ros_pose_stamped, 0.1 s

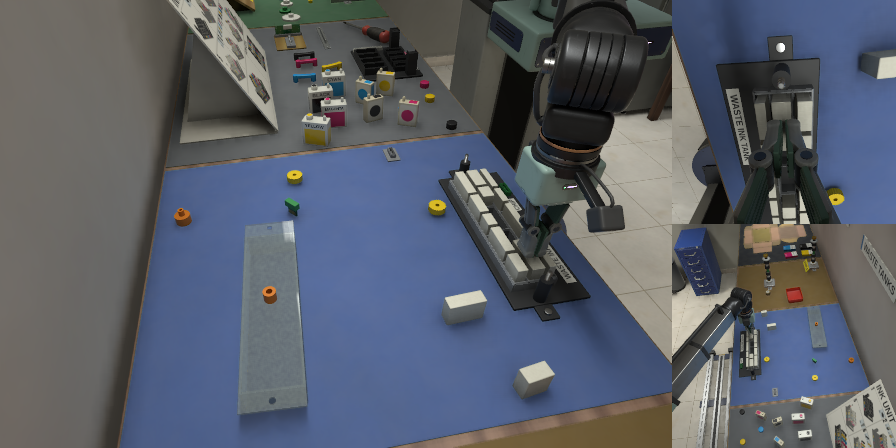R 713 -421 60, 0 0 -100, -2 -100 0, 3. Base. Camera 1093 -734 480, -74 11 -66, 17 98 -2
pose: {position: {x: 0.7126, y: -0.4212, z: 0.0597}, orientation: {x: -1.000, y: 0.008, z: 0.000, w: 0.001}}
gripper: {position: 0.0026}
base: {forward: 0.0000, left: 0.0000, turn_left: 0.000}

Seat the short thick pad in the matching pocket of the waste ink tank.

pose: {position: {x: 0.7447, y: -0.4350, z: 0.0817}, orientation: {x: -0.989, y: 0.147, z: 0.000, w: 0.001}}
gripper: {position: 0.0340}
